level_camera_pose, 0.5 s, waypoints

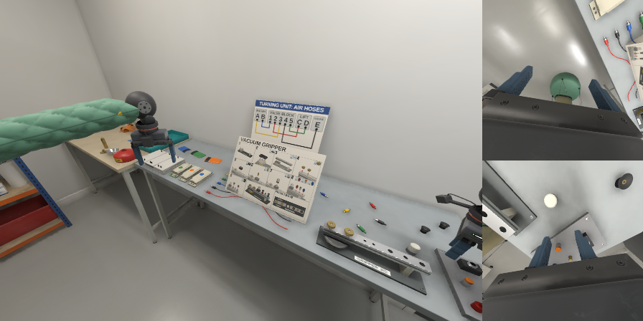R 651 480 291, -1 100 0, 83 1 55, 46. L -328 313 549, 0 100 0, 99 0 16, 110. Base. Camera 572, 0 50 87, 100 0 0
R663620323499600500583501555046 L418578387500600500599500516110 B500500500

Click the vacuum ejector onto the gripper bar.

R681626319500600500553500585046
